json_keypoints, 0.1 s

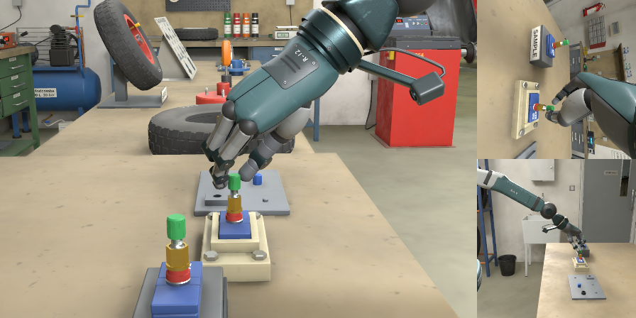R 620 -143 87, 20 -49 -84, 92 38 0, 7, tips 15 31 124, 16 63 125, 7 44 74. Camera 787 335 240, -32 -91 -26, -94 34 -1
{"arm": {"points": [595.3, -83.8, 188.5, 607.2, -148.3, 87.1, 632.5, -137.9, 87.1], "thumb": [15.3, 31.1, 124.0], "index": [15.7, 63.4, 125.0], "middle": [6.6, 43.5, 73.8]}}

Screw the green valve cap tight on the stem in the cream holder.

{"arm": {"points": [594.6, -83.0, 187.9, 607.2, -148.1, 86.9, 632.3, -137.6, 87.0], "thumb": [15.3, 33.0, 124.0], "index": [15.7, 61.9, 125.0], "middle": [6.6, 43.6, 73.9]}}
